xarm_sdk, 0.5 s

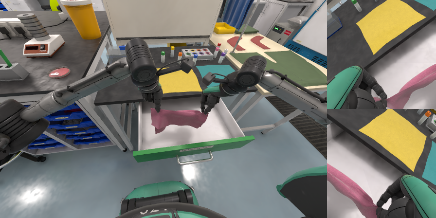R 408 -232 880, -31 9 -95, 95 4 -30, 0, tips 12 43 123, 16 56 125, 6 45 63, -10 43 56, -22 42 51. L 415 -37 921, -29 -10 -95, -96 6 29, 0, tips 11 -42 123, 17 -53 124, 6 -45 63, -10 -43 56, -22 -42 50. Base. Head -8 42. Camera 155 -12 1248, 61 -10 -78, -14 -99 2
right.set_servo_cartesian([407.7, -232.5, 880.4, -162.2, -5.5, 91.0])
right.set_gripper_position(0)
right.move_thumb(11.8, 43.1, 122.5)
right.move_index(16.0, 56.5, 125.0)
right.move_middle(6.4, 44.5, 62.8)
right.move_ring(-10.1, 42.6, 55.7)
right.move_little(-21.8, 41.7, 50.8)
left.set_servo_cartesian([414.8, -36.8, 920.5, 163.2, -6.2, -91.6])
left.set_gripper_position(0)
left.move_thumb(11.4, -41.5, 122.7)
left.move_index(16.5, -53.0, 124.4)
left.move_middle(6.4, -45.5, 62.5)
left.move_ring(-10.2, -42.6, 55.5)
left.move_little(-21.9, -41.7, 50.5)
base.move(0.0, 0.0, 0.0)
head.move(-7.9, 42.0)

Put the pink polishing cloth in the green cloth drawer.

right.set_servo_cartesian([379.1, -239.0, 843.0, -160.3, -5.7, 90.8])
right.move_thumb(16.9, 53.6, 119.0)
right.move_index(18.3, 42.8, 119.8)
right.move_middle(6.4, 44.6, 62.9)
right.move_ring(-10.6, 42.2, 55.7)
right.move_little(-21.4, 41.7, 50.8)
left.set_servo_cartesian([385.8, -44.0, 884.1, 161.4, -6.2, -91.4])
left.move_thumb(16.4, -53.2, 118.6)
left.move_index(18.8, -39.7, 118.8)
left.move_middle(6.4, -45.6, 62.5)
left.move_ring(-10.6, -42.4, 56.1)
left.move_little(-21.5, -41.7, 50.5)
base.move(-0.1, 0.0, 0.0)
